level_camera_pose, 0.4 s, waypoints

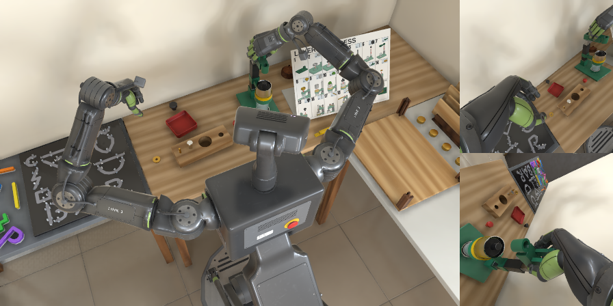R 85 1024 1112, -17 89 43, -94 -1 -35, 26, tips 16 25 124, 22 66 126, 4 67 125, -12 63 122, -27 62 110. L -294 897 775, 25 97 5, 15 1 -99, 35, tips 16 -21 125, 21 -72 125, 5 -72 125, -13 -72 122, -27 -75 109. Base. Camera 1309, -2 83 56, 100 3 0
R521756528483589543406499465026t500500500i500500500m500500500r500500500l500500500 L426724444525597505515501401035t500500500i500500500m500500500r500500500l500500500 B500500500

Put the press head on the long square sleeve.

R521760528483589543407499465011t499529489i499481494m500491497r501494498 L426724444525597505515501401036i500499500
